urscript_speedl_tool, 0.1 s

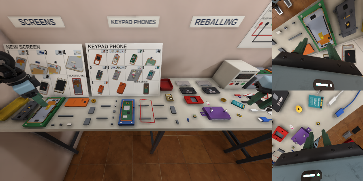R 529 319 246, 0 100 1, 87 1 -49, 28. L -459 341 284, 1 100 1, -78 0 63, 66. Base. Head 0 44. Camera 1273, 0 69 72, 100 0 0

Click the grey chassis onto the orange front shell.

speedl(in_tool([0.000, 0.000, 0.000, 0.00, 0.00, 0.00]), a=5) # right
rq_move(190) # right
speedl(in_tool([0.122, 0.189, -0.001, 0.00, -0.01, -1.35]), a=5) # left
rq_move(101) # left
set_base([0.000, 0.000, 0.00])
set_head([0.00, 0.00])
